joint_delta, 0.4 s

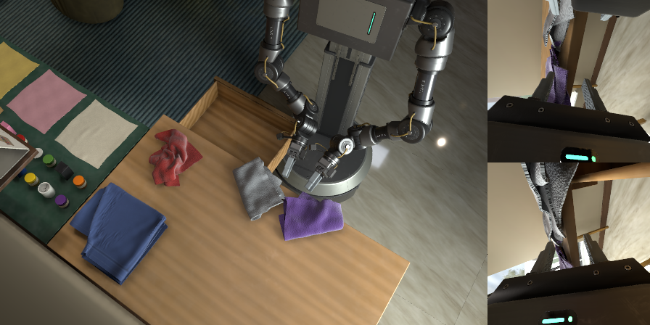R joints 21 3 -95 62 69 -36 -53, 506 -32 810, 94 1 -34, -34 -2 -94, 56. L joints 29 17 -104 74 58 -32 -42, 521 75 810, 91 -24 -34, -32 11 -94, 54. Torso joints 879. Base. Camera 1282 213 2482, -40 -22 -89, -44 90 -3

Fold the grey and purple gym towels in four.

R516501514487467499520497 L521492501479471494530500 B500500500
